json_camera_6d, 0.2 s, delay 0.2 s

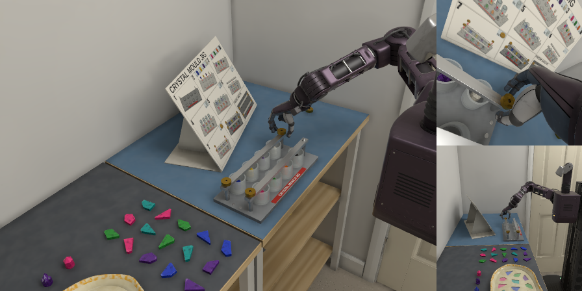R 194 -44 1248, 5 83 56, -72 -35 59, 39, tips 12 13 104, 20 64 106, 5 64 105, -9 34 55, -18 33 49. Base. Camera 759, -6 -82 -57
{"arm": {"position": [0.194, -0.044, 1.248], "rotation": [-0.688, 0.433, -0.582, -0.724, -0.351, 0.594], "gripper": 0.039, "thumb": [0.012, 0.013, 0.104], "index": [0.020, 0.064, 0.106], "middle": [0.005, 0.064, 0.105], "ring": [-0.009, 0.034, 0.055], "little": [-0.018, 0.033, 0.049]}, "base": [0.000, 0.000, 0.000]}

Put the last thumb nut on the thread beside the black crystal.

{"arm": {"position": [0.200, -0.069, 1.245], "rotation": [-0.693, 0.439, -0.572, -0.718, -0.358, 0.596], "gripper": 0.036, "thumb": [0.013, 0.015, 0.105], "index": [0.020, 0.064, 0.105], "middle": [0.005, 0.064, 0.105], "ring": [-0.009, 0.034, 0.056], "little": [-0.018, 0.033, 0.049]}, "base": [0.000, 0.000, 0.000]}
